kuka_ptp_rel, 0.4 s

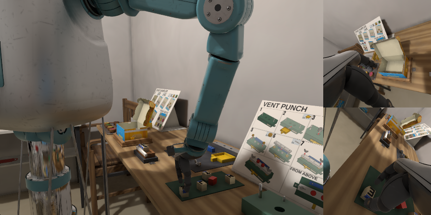R joints -39 76 -36 100 -112 -15 155, 136 -397 42, 0 -1 -100, 82 57 0, 24, tips 15 19 125, 15 74 125, 7 44 74. L joints 23 -7 -31 126 -15 -115 22, 404 68 342, 0 0 -100, -100 0 0, 96, tips 15 12 123, 21 -106 124, 4 -106 125. Torso joints 485. Base. Camera -504 -581 370, 92 36 -14, 36 -93 -2

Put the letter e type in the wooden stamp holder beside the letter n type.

R: PTP_REL {A1 3.18, A2 -1.54, A3 -2.76, A4 -2.23, A5 -3.48, A6 0.11, A7 2.93}
R: GRIP(24.7)
L: PTP_REL {A1 -0.02, A2 0.00, A3 -0.03, A4 0.05, A5 -0.03, A6 -0.03, A7 0.01}
